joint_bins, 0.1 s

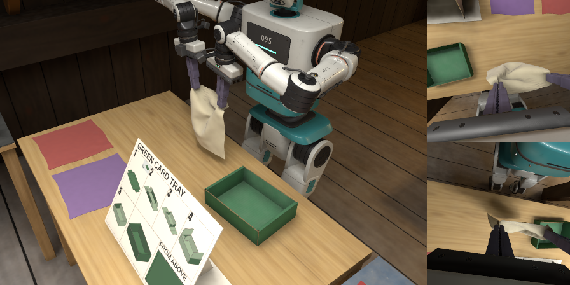R joints 114 51 -97 125 -67 85 -106, 337 -156 261, -3 13 -99, 2 99 13, 3. L joints 93 19 -75 111 -79 97 92, 341 4 261, -4 -12 -99, -2 -99 12, 3. Torso joints 395. Base. Camera 1053 871 920, -50 -64 -59, -79 62 0

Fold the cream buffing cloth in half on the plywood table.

128 128 128 128 128 128 128 8 128 128 128 128 128 128 128 6 128 128 128 128
